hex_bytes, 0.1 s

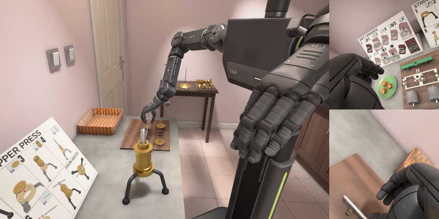R -68 489 948, 0 100 0, -99 0 -14, 20, tips 13 23 105, 18 55 105, 4 56 105, -10 56 103, -23 58 92. L 139 125 214, 0 100 0, 91 0 42, 81, tips 13 10 103, 18 -89 104, 3 -90 105, -11 -90 102, -24 -88 86. Base. Camera 599, 2 40 92, 100 -4 0

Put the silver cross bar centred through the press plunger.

7D67FF86E80380985EC07800800800800800800800800800800800800800800800800800800800800800000800800800800800800800800800800800800800800800800800800
